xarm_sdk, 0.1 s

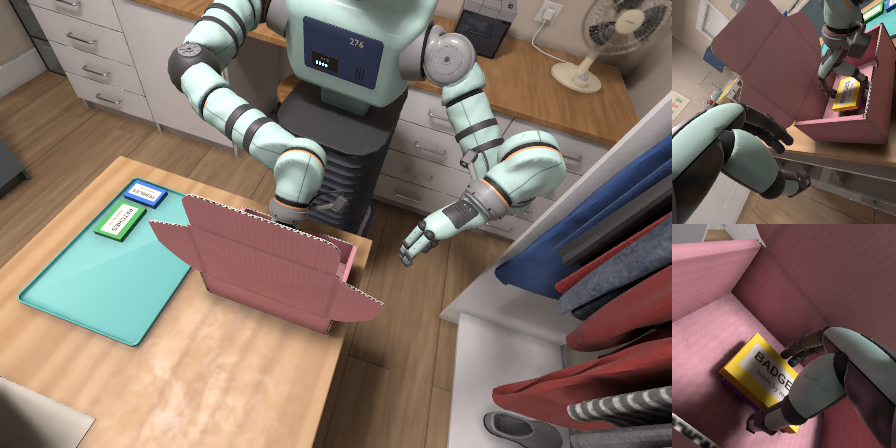R 606 96 868, 0 0 -100, 100 6 0, 70, tips 13 -2 105, 18 81 105, 3 81 105. L 542 299 993, 17 -12 -98, -79 58 -21, 34, tips 13 -16 104, 18 -62 106, 3 -62 105. Base. Camera 876 224 1439, -59 -11 -80, -36 92 14
right.set_servo_cartesian([606.3, 95.8, 867.9, -180.0, 0.2, 93.2])
right.set_gripper_position(740)
right.move_thumb(13.0, -2.2, 104.7)
right.move_index(17.7, 80.5, 105.4)
right.move_middle(3.5, 80.6, 105.4)
left.set_servo_cartesian([542.0, 298.8, 992.6, -168.1, -0.1, -126.2])
left.set_gripper_position(355)
left.move_thumb(12.8, -15.9, 104.0)
left.move_index(17.9, -62.3, 105.7)
left.move_middle(3.5, -62.0, 105.0)
base.move(0.0, 0.0, 0.0)

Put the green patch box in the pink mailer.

right.set_servo_cartesian([607.1, 92.0, 889.0, -179.9, 0.2, 93.2])
right.set_gripper_position(743)
right.move_thumb(13.1, -2.7, 104.7)
right.move_index(17.7, 80.8, 105.4)
right.move_middle(3.6, 80.9, 105.4)
left.set_servo_cartesian([542.1, 298.7, 992.6, -168.1, -0.1, -126.2])
left.move_thumb(12.9, -15.7, 104.1)
left.move_middle(3.5, -61.5, 104.5)
